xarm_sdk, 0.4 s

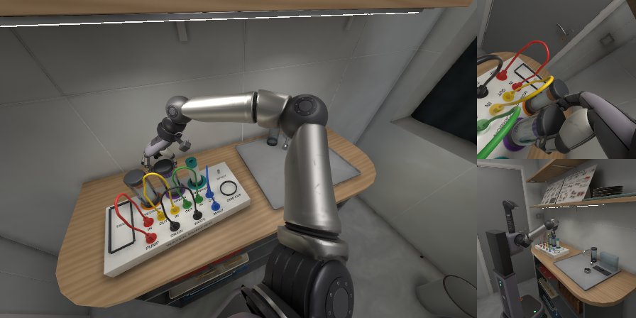R 523 -112 1036, -1 0 -100, 47 88 -1, 52, tips 13 8 105, 20 71 105, 5 73 105, -9 36 47. Base. Head -43 45. Camera 110 -57 1410, 52 -48 -70, -68 -74 0
arm.set_servo_cartesian([522.7, -112.2, 1036.2, -179.6, -0.2, 151.8])
arm.set_gripper_position(547)
arm.move_thumb(12.9, 7.6, 104.6)
arm.move_index(20.1, 71.3, 105.4)
arm.move_middle(5.5, 72.7, 105.3)
arm.move_ring(-8.7, 36.4, 47.1)
base.move(0.0, 0.0, 0.0)
head.move(-42.5, 44.7)

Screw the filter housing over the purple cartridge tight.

arm.set_servo_cartesian([523.0, -112.2, 1035.0, -179.8, -0.6, 96.0])
arm.set_gripper_position(539)
arm.move_thumb(13.0, 7.3, 104.6)
arm.move_index(20.0, 71.9, 105.4)
arm.move_middle(5.4, 72.9, 105.3)
arm.move_ring(-8.6, 36.3, 47.7)
base.move(0.0, -0.1, 0.0)
